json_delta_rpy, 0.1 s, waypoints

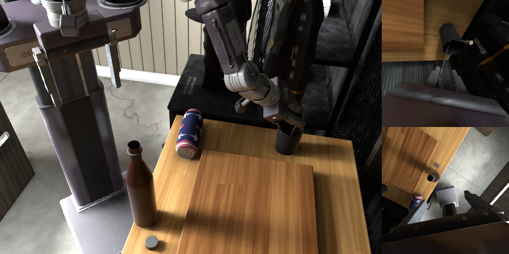R 444 -55 418, 0 0 -100, 0 -100 0, 110. L 554 485 180, 20 72 -66, -74 56 38, 34. Camera 1013 -172 818, -62 39 -68, 53 85 0

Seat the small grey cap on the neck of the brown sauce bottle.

{"right": {"position": {"x": 0.0, "y": 0.2, "z": 0.0}, "rotation": {"roll": 0.0, "pitch": -0.1, "yaw": 0.0}}, "left": {"position": {"x": 0.3, "y": 0.4, "z": 0.5}, "rotation": {"roll": 0.0, "pitch": -0.1, "yaw": -0.1}}}
